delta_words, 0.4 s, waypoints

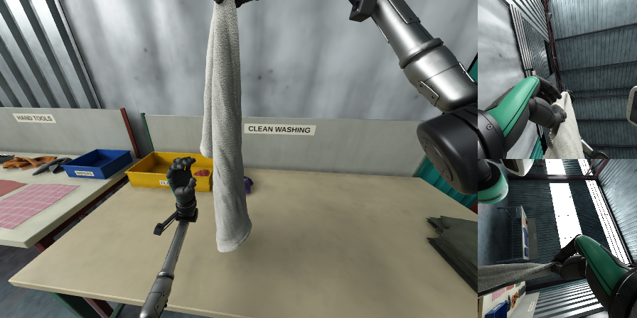R -23 -108 332, -85 48 21, -45 -48 -75, 0, tips 14 39 125, 19 51 126, 4 50 126, -13 47 122, -28 49 109. L -135 226 347, 59 -67 -44, 55 74 -39, 30, tips 15 -24 124, 21 -69 125, 4 -69 125, -13 -70 122, -28 -72 109. Base. Head 6 24. Camera 1390, 0 47 88, 100 1 0

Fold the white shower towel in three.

R left 11 up 2 near 3 tipaway 0t504524490i500485494m501493496r500501500l500500500 L right 4 up 5 away 13 tipnear 1 cw 11 tipright 1 open 1t500501500i500500500m500500500r500500500l500500500 B500500500
